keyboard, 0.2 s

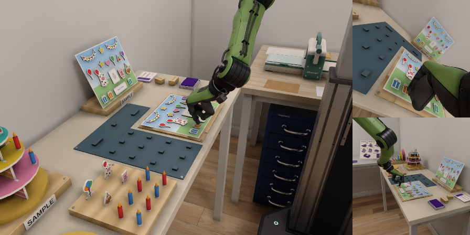R 70 496 821, 6 99 14, -86 -2 50, 0, tips 21 44 80, 17 48 124, 6 43 75, -10 40 66. Base. Camera 522, 0 51 86, 100 1 0

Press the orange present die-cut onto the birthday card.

> f2
